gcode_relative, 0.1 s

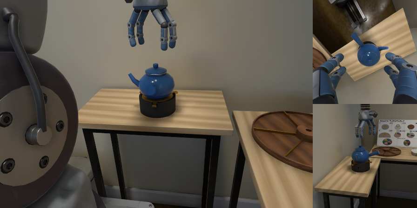R 799 -63 245, 0 0 -100, 50 87 0, 100, tips 19 -58 147, 18 58 147, -18 57 147, -18 -58 147. Camera 179 -181 357, 88 16 -45, 16 -99 -5

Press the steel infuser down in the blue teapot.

M2
